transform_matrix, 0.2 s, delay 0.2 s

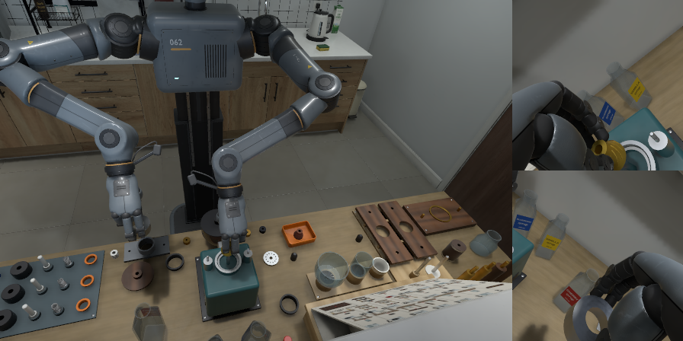R 537 -211 294, 0 0 -100, 100 2 0, 51, tips 17 13 123, 27 80 125, 6 80 124, -14 43 56. L 611 8 252, 1 1 -100, -100 -2 -1, 13, tips 16 -32 123, 25 -62 124, 6 -61 125, -14 -43 56. Base. Camera 1033 -77 915, -70 23 -68, 24 97 8
right matrix: -0.016 1.000 0.005 0.537 1.000 0.016 0.001 -0.211 0.000 0.005 -1.000 0.294; gripper: 0.051; thumb: 0.017 0.013 0.123; index: 0.027 0.080 0.125; middle: 0.006 0.080 0.124; ring: -0.014 0.043 0.056
left matrix: 0.020 -1.000 0.007 0.611 -1.000 -0.020 0.008 0.008 -0.008 -0.007 -1.000 0.252; gripper: 0.013; thumb: 0.016 -0.032 0.123; index: 0.025 -0.062 0.124; middle: 0.006 -0.061 0.125; ring: -0.014 -0.043 0.056
base: 0.000 0.000 0.000

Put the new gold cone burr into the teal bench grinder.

right matrix: -0.016 1.000 0.005 0.537 1.000 0.016 0.000 -0.211 0.000 0.005 -1.000 0.295; gripper: 0.036; thumb: 0.019 0.034 0.120; index: 0.027 0.071 0.124; middle: 0.006 0.070 0.122; ring: -0.013 0.043 0.056
left matrix: 0.020 -1.000 0.016 0.611 -1.000 -0.020 0.018 0.009 -0.018 -0.016 -1.000 0.248; gripper: 0.000; thumb: 0.017 -0.043 0.120; index: 0.024 -0.057 0.122; middle: 0.006 -0.055 0.122; ring: -0.013 -0.043 0.056
